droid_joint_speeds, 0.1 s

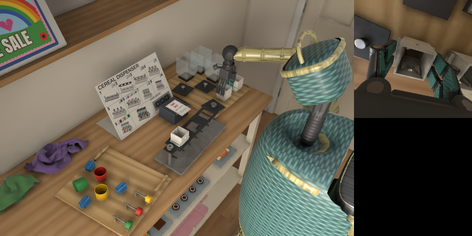R joints 99 83 71 102 89 80 24, 624 -619 75, 0 0 -100, -9 -100 0, 73. Torso joints 690. Base. Camera -26 795 1229, 42 -61 -67, -81 -59 3

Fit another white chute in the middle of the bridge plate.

[0.01, 0.02, 0.00, 0.01, 0.00, 0.00, 0.00, 0.65, 0.000, 0.000, 0.000, 0.00]
